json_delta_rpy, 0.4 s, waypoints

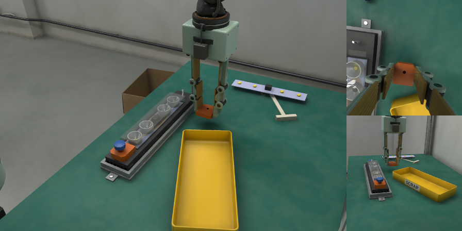R 472 -599 65, 0 1 -100, -2 -100 -1, 45. Camera -242 -914 578, 70 42 -57, 49 -87 -4

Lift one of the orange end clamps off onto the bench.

{"arm": {"position": {"x": -0.3, "y": 0.9, "z": -6.0}, "rotation": {"roll": -0.6, "pitch": 0.0, "yaw": 0.1}, "grip": 0.22}}
